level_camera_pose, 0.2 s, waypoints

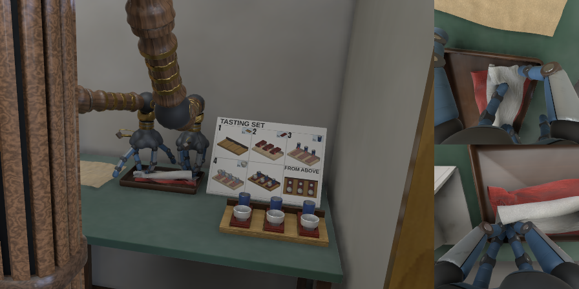R -68 588 1564, 0 100 0, -57 0 82, 0, tips 0 -8 179, 11 0 180, 0 7 181, -11 0 180. L -251 592 1568, 0 100 1, -69 0 73, 37, tips 0 47 179, 139 0 161, -1 -10 178, -139 0 161. Base. Camera 617, 2 28 96, 100 -6 0
R483647641500600500443500582000t500500500i500500500m500500500r500500500 L437648642500600501431500573037t500500500i500500500m500500500r500500500 B500500500

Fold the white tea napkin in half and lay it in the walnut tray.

R483647641500600500442500582000t500529479i458500465m500457466r542500466 L437647642500600501431500573040t500501500i500500499m501498501
